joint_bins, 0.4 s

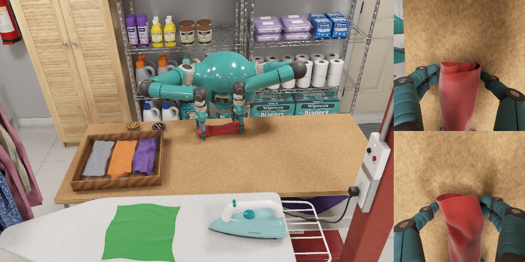R joints 120 65 -73 115 101 -92 -117, 461 -126 17, 0 0 -100, -97 -24 0, 79, tips 0 -48 146, 12 48 147, -12 48 147. L joints 143 59 -96 122 -70 74 102, 404 70 18, 0 0 -100, 97 25 0, 79, tips 0 48 146, 12 -48 147, -12 -49 147. Torso joints 332. Base. Camera 1958 -6 1102, -81 -8 -58, -6 100 -5

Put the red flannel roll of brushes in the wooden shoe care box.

128 128 128 128 128 128 128 140 128 130 128 128 124 128 128 124 128 128 128 128 128 128 128 128 142 128 126 128 128 132 128 128 131 128 128 128 128 128
